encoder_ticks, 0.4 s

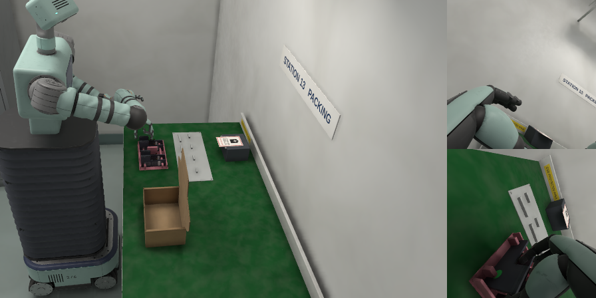R joints 76 12 -90 98 90 -132 145, 377 15 57, -10 -38 -92, 100 -2 -10, 37, tips 12 5 105, 13 73 106, 6 37 60. L joints -18 45 -22 102 5 52 70, 332 247 97, 41 -91 4, -82 -38 -42, 81, tips 13 10 103, 18 -89 104, 3 -89 105. Torso joints 283. Base. Camera 336 -1483 1123, 22 77 -59, 97 -20 11
2918,2190,1028,3167,3074,545,3695,37,12,5,105,13,73,106,6,37,60,1844,2560,1796,3205,2104,2644,2842,81,13,10,103,18,-89,104,3,-89,105,283,0,0,2048

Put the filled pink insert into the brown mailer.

2948,2238,1061,3237,3117,525,3720,37,12,5,105,13,73,106,6,37,62,1843,2560,1796,3207,2105,2643,2842,81,13,10,103,18,-89,104,3,-89,105,283,0,0,2048
